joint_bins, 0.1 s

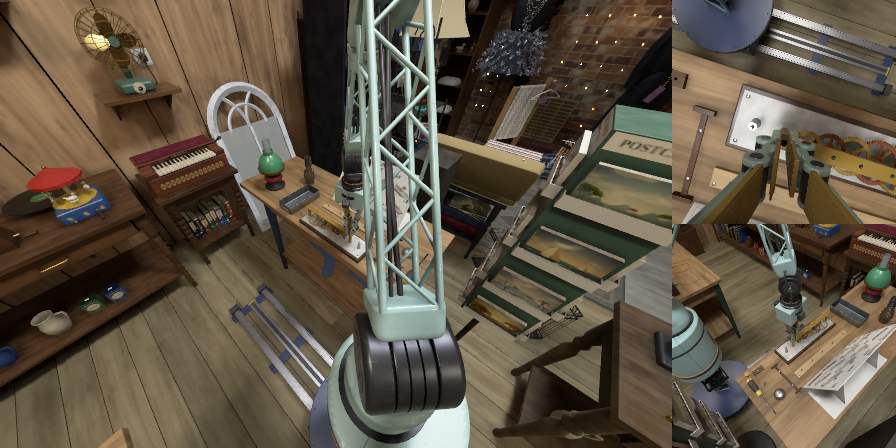R joints 44 38 130 -1 12 -143, 444 -401 886, -1 0 -100, 99 17 -1, 7. Torso joints 165. Base. Camera 35 149 1598, 48 -53 -70, -74 -67 0

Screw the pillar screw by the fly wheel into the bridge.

128 128 128 128 127 159 0 128 128 128 128
